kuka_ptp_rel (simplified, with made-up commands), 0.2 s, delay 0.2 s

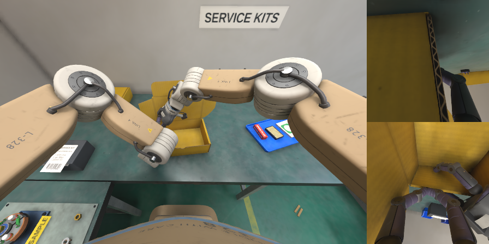R joints 98 -13 -117 55 -35 25 -15, 462 126 888, 5 54 -84, -98 -12 -14, 0, tips 0 -7 143, 0 3 143. L joints 96 -11 -131 104 -80 -41 131, 447 130 824, 71 15 -69, -14 99 7, 5, tips 0 10 145, 0 -11 144. Torso joints 465. Base. Head 0 48. Camera 100 0 1333, 67 0 -75, 0 -100 0

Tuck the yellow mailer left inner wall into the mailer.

R: PTP_REL {A1 0.00, A2 -0.08, A3 -0.03, A4 -0.19, A5 -0.01, A6 0.12, A7 -0.03}
R: SET_thumb({thumb_x 0.0, thumb_y 1.0, thumb_z 0.2})
L: PTP_REL {A1 0.20, A2 0.21, A3 0.05, A4 0.44, A5 -0.14, A6 -0.02, A7 0.21}
L: GRIP(0.0)
